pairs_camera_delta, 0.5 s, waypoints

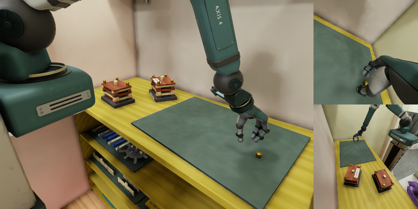R 302 109 611, 0 91 42, 99 -6 13, 34, tips 15 22 124, 24 71 126, 7 71 125. Base. Camera 424, -1 -91 -42

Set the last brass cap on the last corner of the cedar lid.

position x=+30 y=+18 z=-25 rotation rx=+0.0 ry=+2.7 rz=+0.9 thumb thumb_x=+0 thumb_y=+0 thumb_z=+0 index index_x=+1 index_y=+0 index_z=+0 middle middle_x=+0 middle_y=+0 middle_z=+0 | base forward=+0 left=+0 turn_left=+0.0
